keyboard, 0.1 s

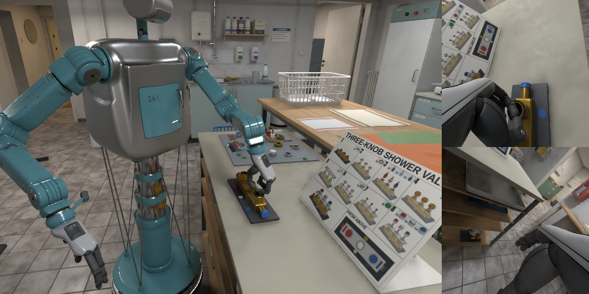R -333 539 520, 0 100 0, 81 0 -59, 96, tips 15 -12 123, 21 106 124, 4 106 125. L 122 465 792, -28 94 19, -78 -34 53, 0, tips 18 -36 107, 19 -53 108, 7 -44 65. Base. Camera 1337, 0 36 93, 100 -1 0

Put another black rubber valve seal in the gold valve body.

L> r5 z8 thumb 0 -1 0 middle 0 -1 2
